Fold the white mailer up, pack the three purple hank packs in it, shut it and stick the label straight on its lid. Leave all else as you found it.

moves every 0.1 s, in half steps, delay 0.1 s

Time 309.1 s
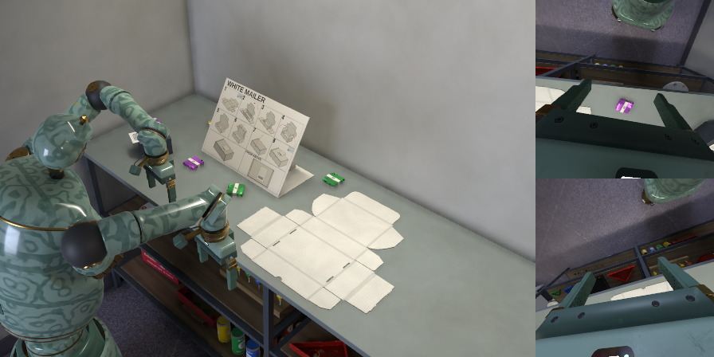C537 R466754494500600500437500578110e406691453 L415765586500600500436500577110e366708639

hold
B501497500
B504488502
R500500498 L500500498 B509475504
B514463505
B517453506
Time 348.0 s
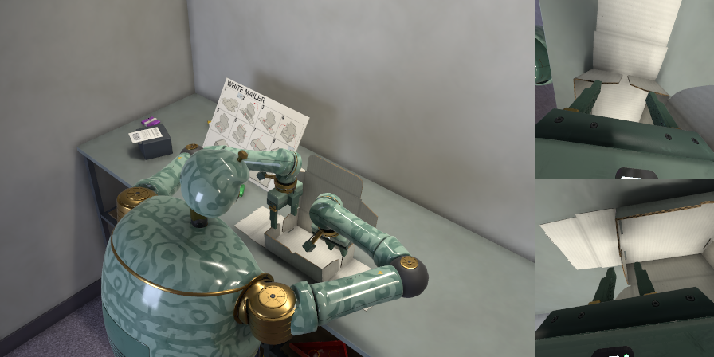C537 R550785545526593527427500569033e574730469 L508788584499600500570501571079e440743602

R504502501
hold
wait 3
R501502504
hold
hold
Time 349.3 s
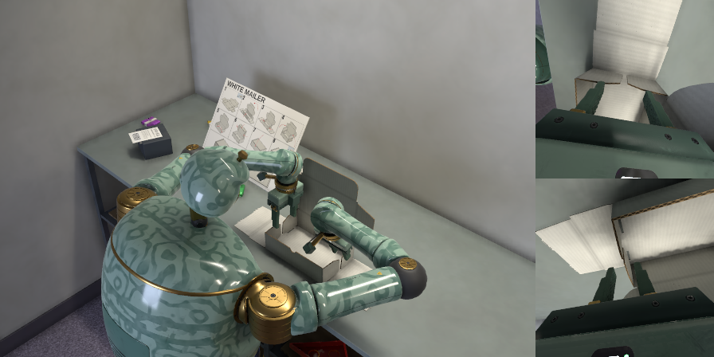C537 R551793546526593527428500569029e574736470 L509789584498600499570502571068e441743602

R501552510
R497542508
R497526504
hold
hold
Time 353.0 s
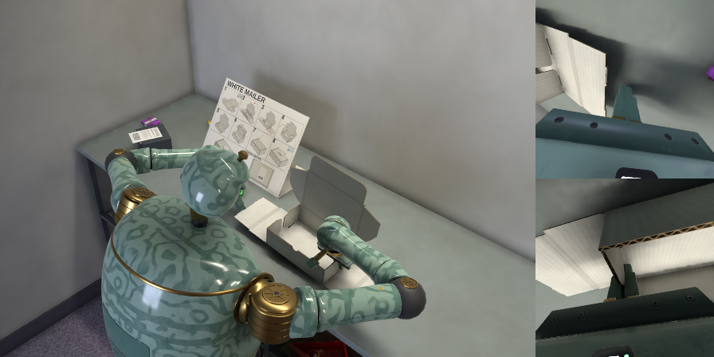C537 R551804548519592534427490568003e574744466 L476803612545587479441546566000e383747601

hold
hold
L506498503
L512494502
L516490496
L515486488
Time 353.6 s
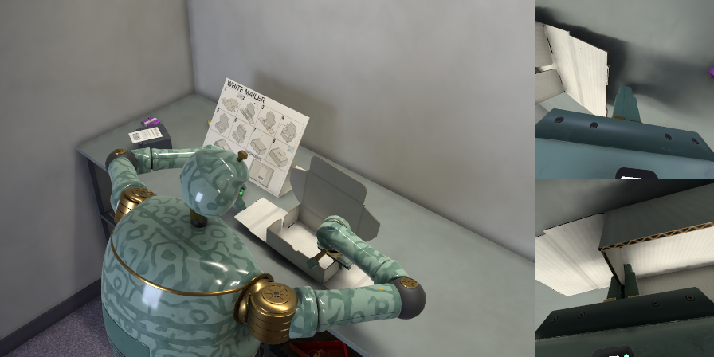C537 R551804548519592534427490568003e574744466 L477803612545587480441546566000e384747601

L516480486
L518474487
L522464487
R498514502500498500500 L529456478
R498516502493498493500 L538454467503500504500
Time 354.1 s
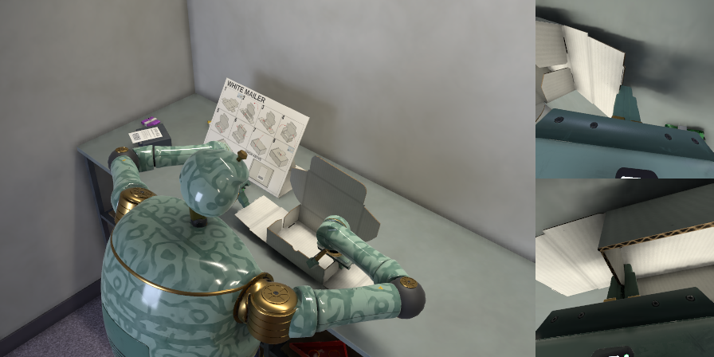C537 R551804548520592534427491568003e574744467 L481795609545587480440546566000e387745603

R496516503486498488500 L543454460508500511500
R496514503491498491500 L547450459517496520500
L549444459526494529512
L551448457531492534500
L550456455531492534510
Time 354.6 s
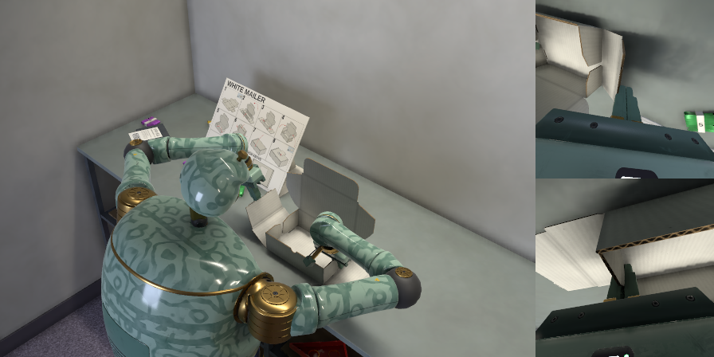C537 R551804548526592528427500568003e573743471 L490783600534594491434530568012e400740607

L554470452526494529500
L560484448521496521512
L558500448512498513500
L550516455504500503525
L536532469502500498500
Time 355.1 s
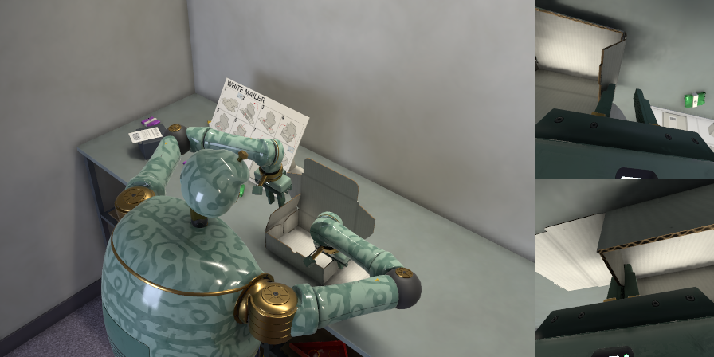C537 R551804548526592528427500568003e573743472 L504776587512598513427500568033e430727605

L528544482503500496520
L517552494505500493500
L512556500507500491506
L509556507511500488500
L507556509513500488495
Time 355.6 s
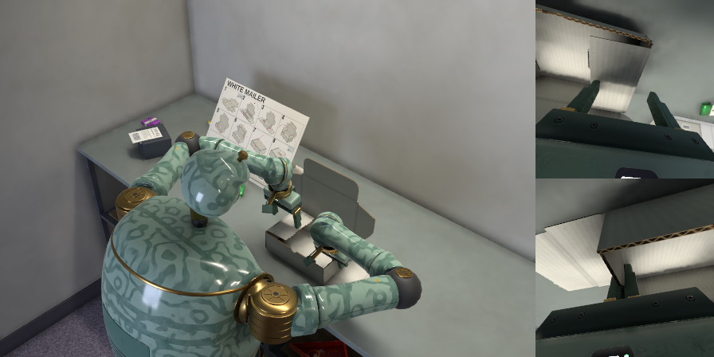C537 R551804548526592528427500568003e573743471 L511789583517597518426500568083e437736604

L506556511511502490500
L502552512507500493460
L494544513503500496460
L488530514502500498470
L487516512
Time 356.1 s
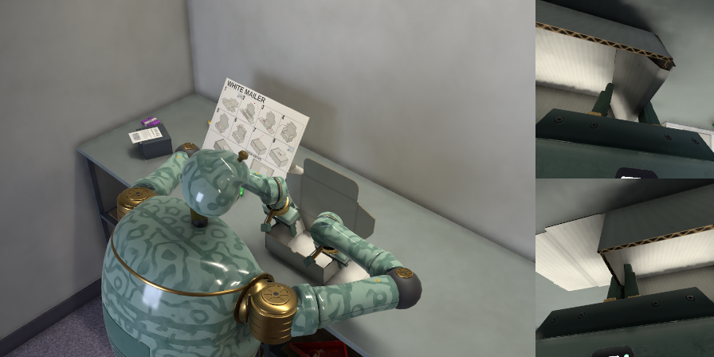C537 R551804548526592528427500568003e573743471 L511802586523594525427501568039e433745604

L491504509502500502468
L493504509
L497506504503500504493
hold
L502506500500500502504
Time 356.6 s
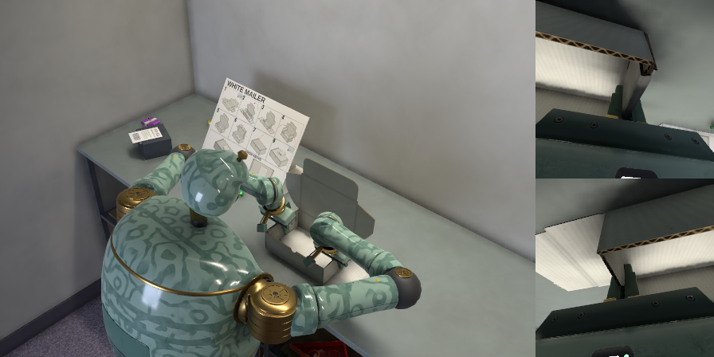C537 R551804548526592528427500568003e573743472 L509803587524594525427500568013e432745604

hold
R500510500500500502523 L500498502502500500500
R500500500 L500494502511500490500
R500486500500498500500 L503490504520500483500
R498480498 L503486504525500476497
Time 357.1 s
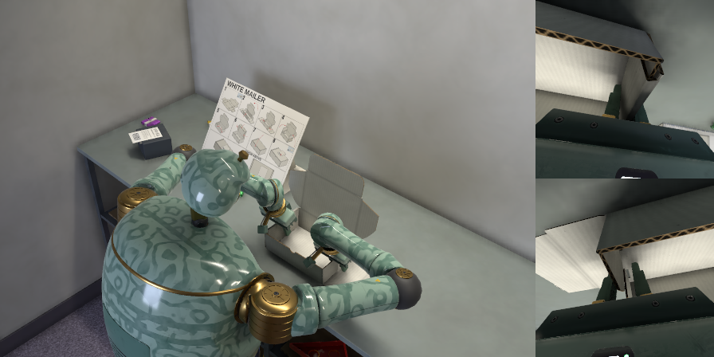C537 R551805549525593527427500568026e573743471 L510803588525593528427500568015e432745604

L503486504525500476494
L502490502516500484500
L502496500
L500508498502500500500
L498518498
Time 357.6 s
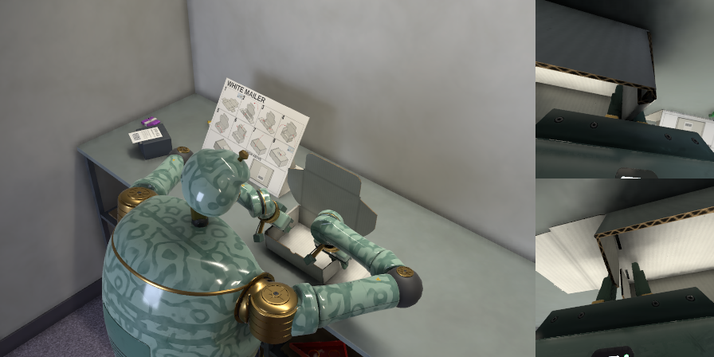C537 R551802548526593528426500568026e573742471 L511800588539582542426500568009e429747604

L498522500
L498526498
L498528498
L496528499
hold
